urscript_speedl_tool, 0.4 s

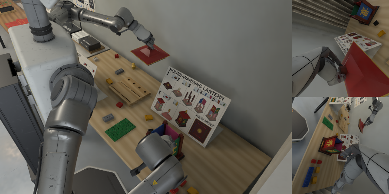R 98 698 439, 52 85 -4, -17 15 97, 104, tips 9 -10 133, 25 112 135, 7 113 135, -11 113 131. L 33 667 1197, 45 80 39, -65 0 76, 13, tips 15 -30 134, 19 -69 136, 7 -48 68, -11 -47 60. Base. Camera 1031, 1 67 74, 100 -1 0

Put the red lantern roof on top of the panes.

speedl(in_tool([0.000, -0.001, 0.001, 0.00, 0.00, 0.00]), a=5) # right
rq_move(0) # right
set_thumb([0.000, 0.000, 0.000]) # right
set_index([0.000, 0.000, 0.000]) # right
set_middle([0.000, 0.000, 0.000]) # right
set_ring([0.000, 0.000, 0.000]) # right
speedl(in_tool([0.042, -0.229, -0.054, 0.00, 0.00, 0.00]), a=5) # left
rq_move(255) # left
set_thumb([0.003, 0.000, 0.000]) # left
set_index([0.000, 0.000, 0.000]) # left
set_middle([0.000, 0.000, 0.000]) # left
set_ring([0.000, 0.000, 0.000]) # left
set_base([0.000, 0.000, 0.000])
